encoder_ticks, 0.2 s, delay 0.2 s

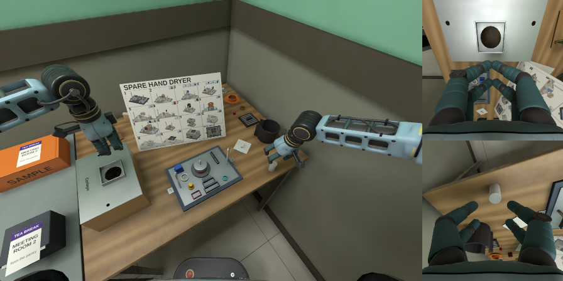R joints 94 55 -118 101 79 -55 -54, 508 -258 905, 20 4 -98, -25 97 -1, 47, tips 18 -32 131, 19 32 131, -19 32 131, -19 -32 131. L joints 98 70 -98 111 -87 89 70, 442 310 1042, -1 0 -100, 87 50 0, 0, tips 19 5 130, 19 -8 131, -19 -7 130, -19 7 130. Torso joints 767. Base. Camera 131 1 1462, 63 0 -78, 1 -100 0
3115,2670,700,3192,2948,1422,1432,47,18,-32,131,19,32,131,-19,32,131,-19,-32,131,3165,2845,934,3306,1053,3060,2848,0,19,5,130,19,-8,131,-19,-7,130,-19,7,130,767,0,0,2048

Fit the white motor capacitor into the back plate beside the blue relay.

3093,2564,722,3040,3103,1313,1316,48,18,-32,131,19,32,131,-19,32,131,-19,-32,131,3165,2847,934,3308,1053,3061,2849,0,19,3,129,19,-5,129,-19,-3,129,-19,3,129,767,0,0,2048
